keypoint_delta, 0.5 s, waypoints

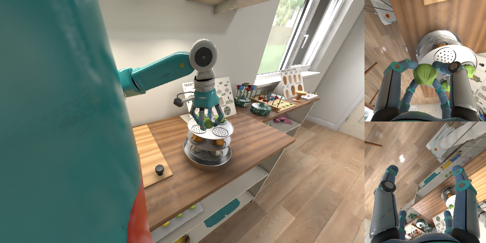R 328 -78 15, 0 100 0, -50 0 87, 126, tips 0 -73 123, 72 0 123, 0 72 123, -72 0 123. L 86 230 364, 16 99 6, -89 11 44, 44, tips 0 28 123, 29 0 123, 0 -29 123, -29 0 123. Base. Head 60 32. Camera 472, 0 53 85, 100 0 0

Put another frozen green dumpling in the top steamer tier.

R500500500 L582508532512499494488501506t500498500i498500500m500502500r502500500 B500500500 E499500
